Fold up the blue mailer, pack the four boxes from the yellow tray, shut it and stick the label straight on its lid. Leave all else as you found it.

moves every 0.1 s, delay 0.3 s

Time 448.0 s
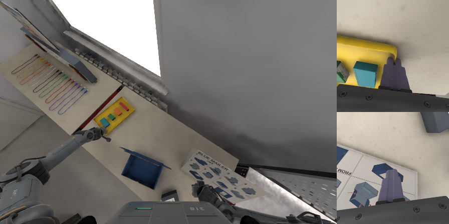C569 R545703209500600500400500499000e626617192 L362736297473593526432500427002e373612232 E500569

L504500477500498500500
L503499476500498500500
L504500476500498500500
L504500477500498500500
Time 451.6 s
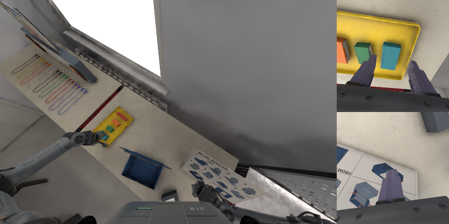C568 R545703209500600500400500499000e626617192 L370720286481597517435500424063e363598223 E500569

L493509506
L487519511
L487523511
L489521509e511514513
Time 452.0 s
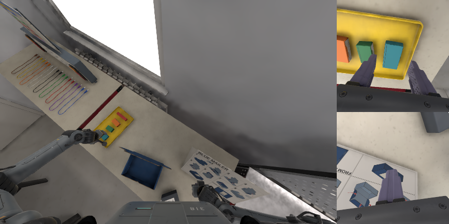C568 R545703209500600500400500499000e626617192 L369720286482597516435500424063e363599224 E500569

L493519505
L497517503
L500516498
L501513499
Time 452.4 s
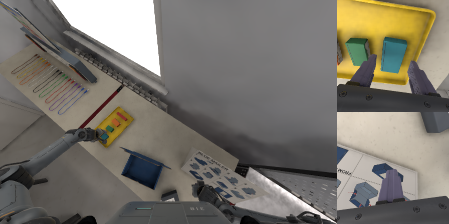C569 R545703209500600500400500499000e626617192 L364730291482597516435500424063e368605229 E500569

L500507500
hold
hold
L499500500500499500460
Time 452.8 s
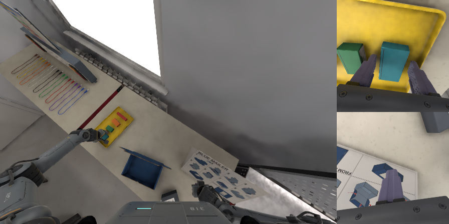C569 R545703209500600500400500499000e626617192 L364736291482597516435500424063e371610231 E500569

L500500500500499500460
L500500500500500500460
hold
L500500500500500500460
L500500500500500500460
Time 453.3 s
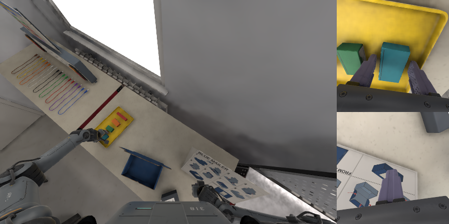C568 R545703209500600500400500499000e626617192 L364736291482597516435500424063e372611231 E500569

L500497500500500500490
L500485500500500500490
L501473498500500500490
L507466490
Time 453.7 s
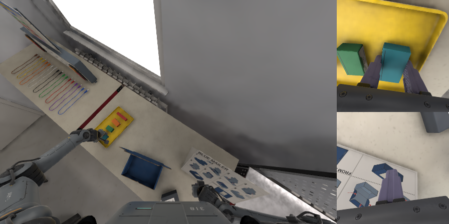C568 R545703209500600500400500499000e626617192 L363736291482597516435500424043e372611231 E500569

L515465481
L522468473499502500500
L526472468499505500500
L529480465500509500500
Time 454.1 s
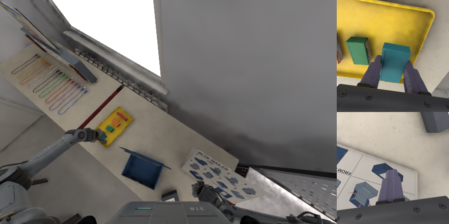C568 R545703209500600500400500499000e626617192 L365726289481597516435500424043e366603227 E500569

L532488463500513499500
L533493461500516499500
L533495461500518500500
L534497461500518500500
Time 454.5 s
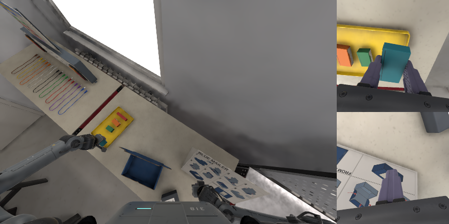C568 R545703209500600500400500499000e626617192 L376713276482597517430499429043e359591219 E500569

L535497463500518500500
L538498467500518500500
L541498471500517499500
L545499475500516499500
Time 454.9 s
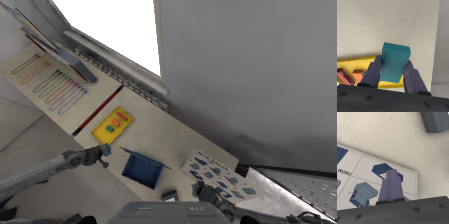C569 R545703209500600500400500499000e626617192 L391711259487597521414499450043e357585214 E500569

L548500478500515500500e506520500
L550501481500514500500
L551501483500514500500
L551501482500514500500
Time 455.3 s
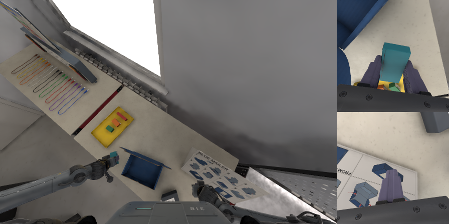C568 R545703209500600500400500499000e626617192 L409710246494597523403500474043e358588211 E500569

L551501483501514500500
L552501483500515500500
L552500482500515500500e524537503
L551500483500514500500e528538506
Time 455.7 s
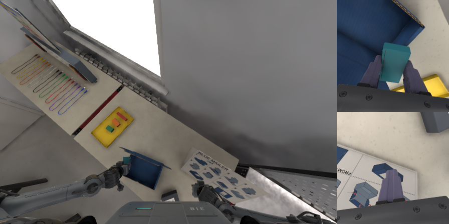C568 R545703209500600500400500499000e626617192 L431710238499597524400500495043e363601211 E500569

L551501483500514500500e533539508
L551501483500515500500e537539511
L547501484501514500500e538534513
L529500490501508500500e525520509
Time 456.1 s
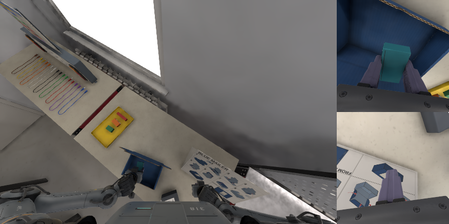C568 R545703209500600500400500499000e626617192 L454711230504597523401500517043e373617211 E500569

Le509507503
L499500500
hold
L501502500
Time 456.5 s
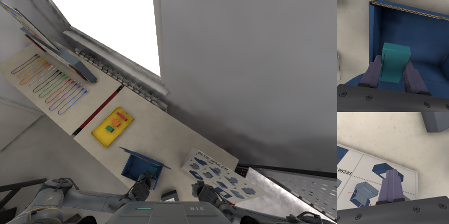C568 R545703209500600500400500499000e626617192 L473711224509597523406500535043e388631216 E500569

L500511500
L500521500
L500528500
L500531500
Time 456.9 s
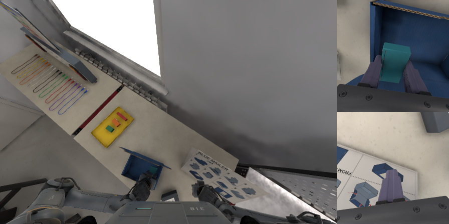C568 R545703209500600500400500499000e626617192 L473711224508597523406500535043e388631216 E500569

L500532500
L500530500
L499523499
L500517500
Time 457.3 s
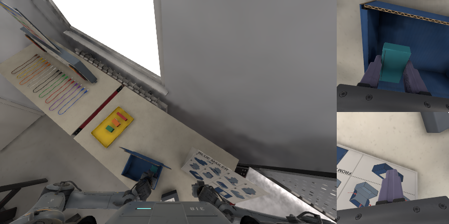C569 R545703209500600500400500499000e626617192 L473723224508597523406500535043e389632212 E500569

L500512500e504503502
L500508500499500500510
L500504501499500500508
L500501499500500500500
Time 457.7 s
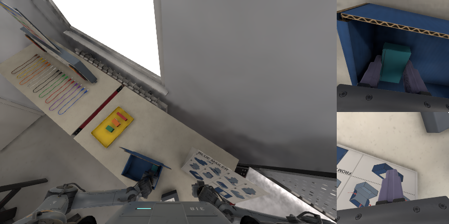C568 R545703209500600500400500499000e626617192 L473734224508597523406500535043e392635209 E500569

L500500499
hold
hold
L500498500
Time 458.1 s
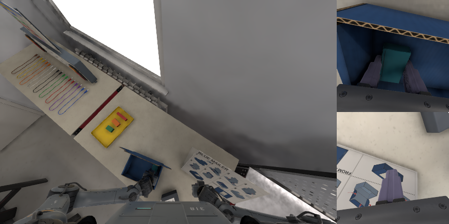C568 R545703209500600500400500499000e626617192 L473736224508597522406500535043e393635210 E500569

L500488500
L500476500
L499464500
L499456501500500500503
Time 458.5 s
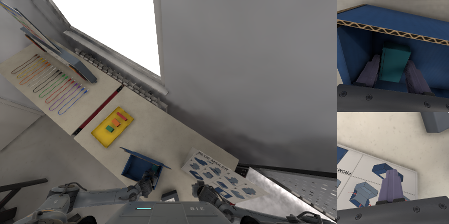C568 R545703209500600500400500499000e626617192 L473736224508597523406500535051e393635210 E500569

L494457503500499500500e487489512
L486464505500496500500e486487511
L470479510500491501500e476479501
L455493515500487501500e467470492
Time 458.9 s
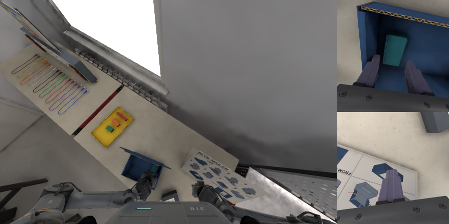C569 R545703209500600500400500499000e626617192 L473721224509597523406500535051e388632211 E500569

L448499517500486500500e465463490
L449500517500485500500e468461492
L449500517500485500500e473462496
L450500517500485500500e476463499
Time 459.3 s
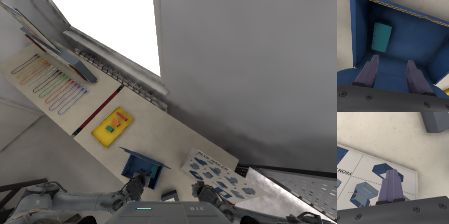C568 R545703209500600500400500499000e626617192 L460711228505597523403500523054e378622212 E500569

L449499517500485500500e480464501
L449499517500486500500
L449499517500486500500
L449499516500485500500
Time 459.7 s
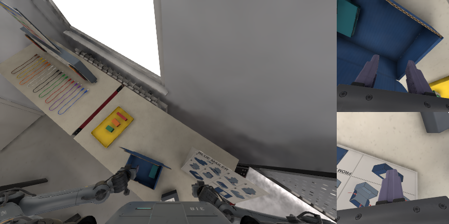C569 R545703209500600500400500499000e626617192 L438711235500597524400500501054e365606210 E500569

L449500516500485500500
L450500517500485500500
L452500519500485500500
L455500520500485500500
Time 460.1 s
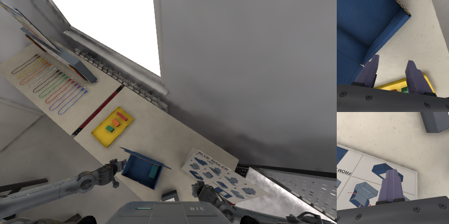C568 R545703209500600500400500499000e626617192 L415710242495597523402500478054e359591210 E500569

L462502525500486500500
L470504531500486500500
L481506537500486500500
L488508543500486500500
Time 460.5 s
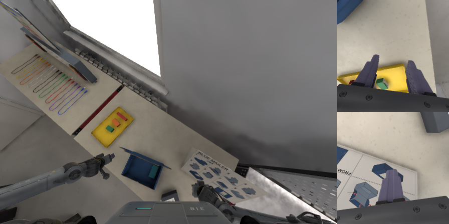C568 R545703209500600500400500499000e626617192 L394711250490597522410500457054e356583211 E500569

L494509547500486500500
L497509549500487501500e514531523
L498509549500487501500e517531527
L497509550500486500500e519530528
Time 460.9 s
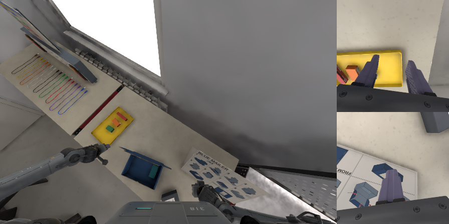C569 R545703209500600500400500499000e626617192 L384713266486597519421501438054e358588215 E500569

L497510549500486500500e523529530
L498509546500488500500
L500505528500493500500
L500501509
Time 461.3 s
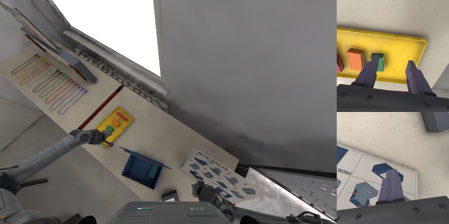C568 R545703209500600500400500499000e626617193 L382717288482597516436500423054e365601226 E500569

L499500499500499501500
hold
hold
L491510505500501500500
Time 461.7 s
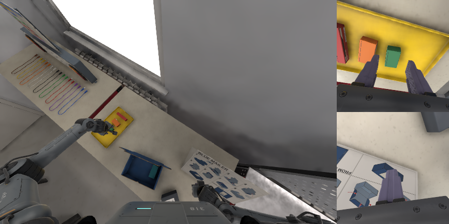C568 R545703209500600500400500499000e626617192 L382720301480597513445500416054e371608234 E500569

L483519510
L484522511
L487521509
L492519505
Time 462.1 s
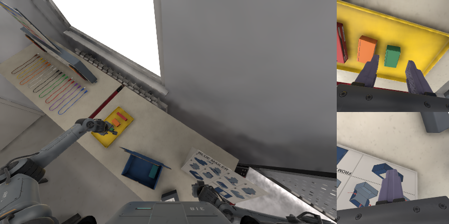C569 R545703209500600500400500499000e626617192 L380722301479597513445500416054e372609235 E500569

L498517502
L500516500
L500513499
L500507500
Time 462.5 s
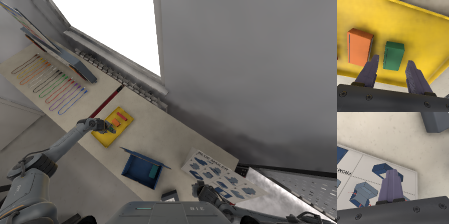C568 R545703209500600500400500499000e626617192 L374731305480597513445500416054e378614239 E500569

hold
hold
L500500500500500500460
L500500500500500500460
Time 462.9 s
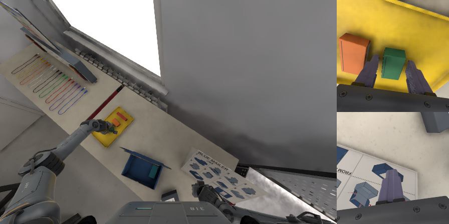C569 R545703209500600500400500499000e626617192 L374736305480597513445500416054e381617240 E500569

L500500500500500500460
L500500500500500500460
L500500500500500500464
hold
L500497500
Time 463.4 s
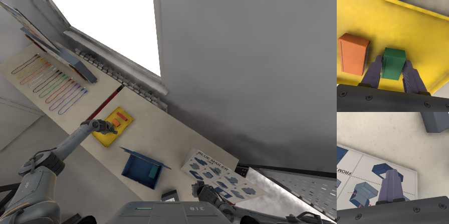C568 R545703209500600500400500499000e626617192 L374736305480597513445500416035e381617240 E500569

L500486500
L500473498
L503466489e475478486
L509466478
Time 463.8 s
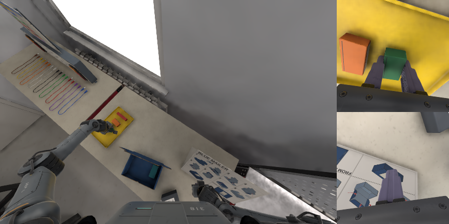C569 R545703209500600500400500499000e626617192 L375735305480597513445500416035e381617240 E500569

L513468468499502500500
L515471463499504500500
L516480460500508500500
L518489459500513499500
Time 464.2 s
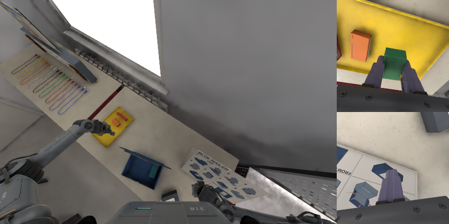C568 R545703209500600500400500499000e626617192 L377720299479597514445500417035e371608234 E500569

L519494458499516499500
L518496459500518500500
L518497459500519500500
L518498459500518499500
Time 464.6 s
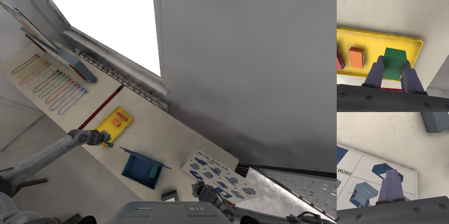C569 R545703209500600500400500499000e626617192 L385712281482597516433500426035e362597223 E500569

L519497460500518499500
L520497460500518500500
L525498464500518500500
L531499468500518500500
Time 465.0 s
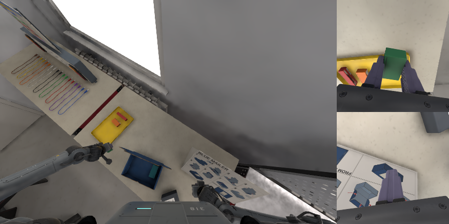C569 R545703209500600500400500499000e626617192 L393711263487597520415500447035e358589215 E500569

L538500473500518500500
L543500477500517500500
L547501481500517500500e507521500
L550501483500517500500
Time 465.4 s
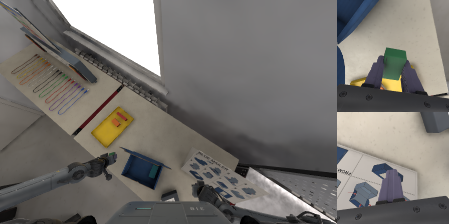C568 R545703209500600500400500499000e626617192 L405710248493597523404499473035e357586211 E500569

L551501484501516499500
L551501482500516499500
L551501483500517500500
L552501484500517500500
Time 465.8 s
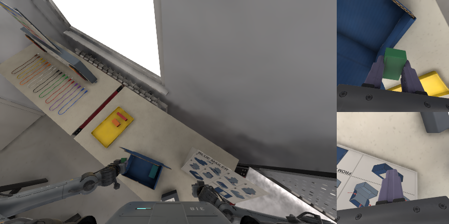C568 R545703209500600500400500499000e626617192 L426711240499597524400500499035e360595211 E500569

L552501483500517500500e524537503
L547501484500516500500e525534506
L529500491501510500500
hold
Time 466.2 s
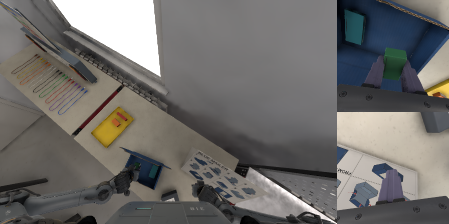C568 R545703209500600500400500499000e626617192 L449711232506597523403500524035e368610209 E500569

L499500499
hold
hold
L500511500
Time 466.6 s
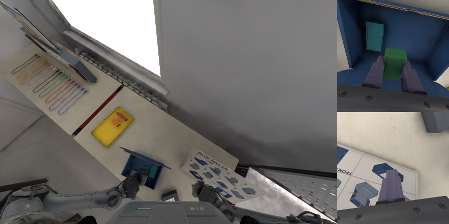C569 R545703209500600500400500499000e626617192 L459711229508597523406500535035e375620211 E500569

L500522500
L501529500
L500531500499500500500
L500531500
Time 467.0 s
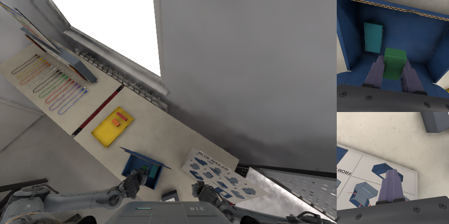C568 R545703209500600500400500499000e626617192 L459714229508597523406500535035e376620211 E500569

L500530500
L500524500
L500517500
L499512500
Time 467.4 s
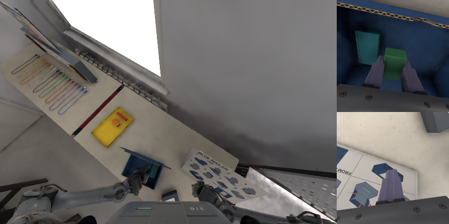C568 R545703209500600500400500499000e626617192 L459728229508597522406500535035e380625210 E500569

L500509500500500500510e504503503
L500504500500500500508
hold
hold
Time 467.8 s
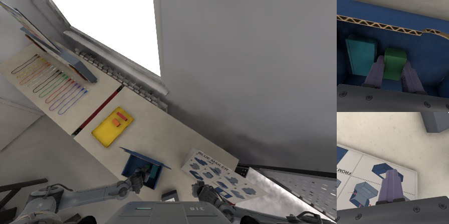C568 R545703209500600500400500499000e626617192 L459736229508597522406500535035e383628209 E500569

L500498499
L500488500
L500475500
L499461500
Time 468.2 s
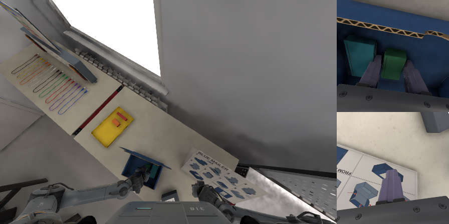C569 R545703209500600500400500499000e626617192 L459736229508597522406500535043e384628210 E500569

L498453500500500500516
L490457502500498500500e481479503
L480467506500495500500
L464481511501491500500
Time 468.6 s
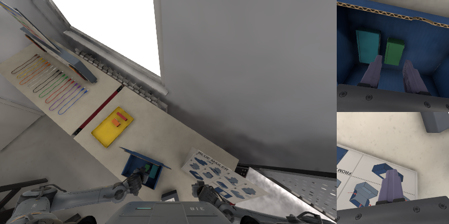C568 R545703209500600500400500499000e626617192 L459723229509597522406500535043e379624210 E500569

L451494513501488500500
L446499514500488500500
L446499515500488500500
L445499515500487500500
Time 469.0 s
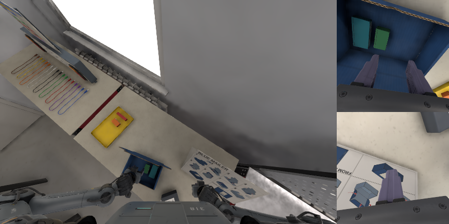C568 R545703209500600500400500499000e626617192 L447711232506597523403500526059e370613210 E500569

L445500514500487500500
L445500514500487500500
L446499514500487500500
L446499514499488500500
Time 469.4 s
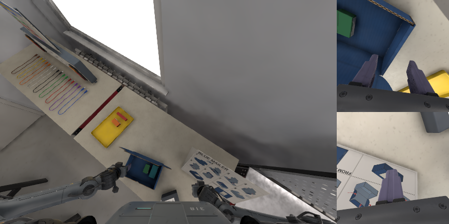C568 R545703209500600500400500499000e626617192 L423711238502597524400500507059e360596209 E500569

L447499515500488500500
L450500517500487500500
L456501519500487500500
L466502526500488500500
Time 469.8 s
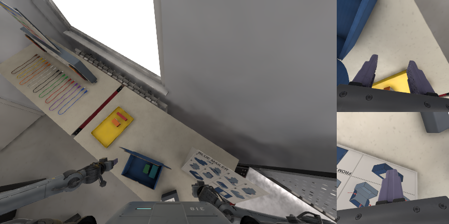C569 R545703209500600500400500499000e626617192 L399710244497597524401500487059e356582210 E500569

L478503532500488501500
L493505541500488501500
L504507546500488500500
L509507550500488500500e510530521
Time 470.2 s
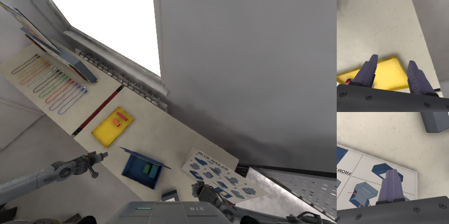C569 R545703209500600500400500499000e626617192 L382711254493597523405500469059e355577211 E500569

L510507551500488500500
L512507552500488500500
L512508550499488500500
L512508552500488501500
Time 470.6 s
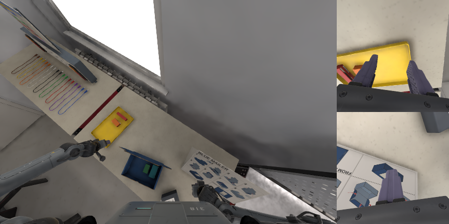C569 R545703209500600500400500499000e626617192 L383714275488597522413500452059e358588217 E500569

L512508552500488501500
L512508551500488500500
L511506547500489500500
L507503529
